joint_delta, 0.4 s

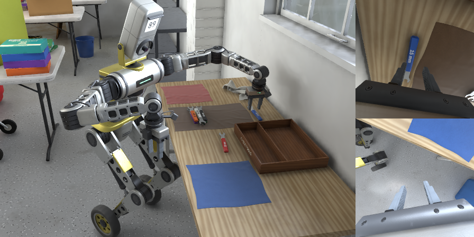R joints 102 61 -89 104 -81 100 -39, 428 -294 131, 0 0 -100, 99 -14 0, 45. L joints 103 59 -109 74 94 -93 -29, 473 447 51, -13 11 -98, -66 -75 0, 42. Torso joints 220. Base. Camera 1187 -1122 866, -55 70 -47, 79 62 0

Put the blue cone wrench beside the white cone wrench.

R500500500500500500500500 L485477503443502506467503 B500500500
